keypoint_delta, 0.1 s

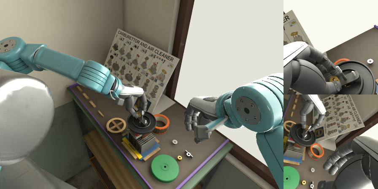R 147 355 283, 0 100 0, -16 0 99, 23, tips 15 28 124, 23 65 125, 7 65 126. L 4 453 437, 21 97 -12, -67 5 -75, 6, tips 16 -38 123, 24 -58 124, 6 -60 124. Base. Camera 620, 2 64 77, 100 -4 0

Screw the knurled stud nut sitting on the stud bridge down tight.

R500500500501500495500500504t500500500i500500500m500500500 L507500511486500492488500470t502477490i498510496m499512494 B500500500
